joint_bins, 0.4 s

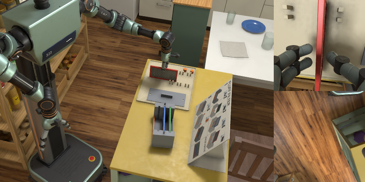R joints -31 139 131 -75 36 138, 371 -325 1142, 0 0 -100, 0 100 0, 126, tips 0 -75 146, 12 74 147, -12 74 147. L joints 6 46 82 39 -92 104, 427 547 963, -4 11 -99, 34 -93 -12, 20, tips 0 19 145, 12 -18 147, -12 -18 147. Torso joints 886. Base. Camera 1121 -889 2288, -38 61 -70, 83 55 4

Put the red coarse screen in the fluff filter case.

128 128 128 128 128 128 255 128 128 128 128 128 128 128 128 128 129 127 127 127 129 127 40 128 128 128 128 128 128 128 128 128 128 128 128 128
